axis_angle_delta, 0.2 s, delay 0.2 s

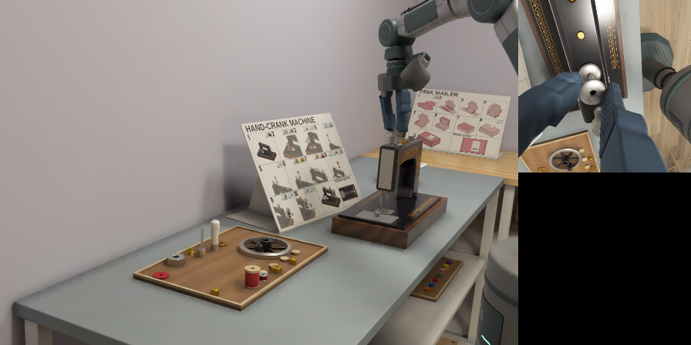R 301 -525 275, -12 15 -98, -63 75 20, 25. Base. Camera 498 1157 521, 10 -97 -23, -99 -11 5

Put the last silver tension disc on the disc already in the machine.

position: -0.3 -0.3 -0.9; gripper: 2.2
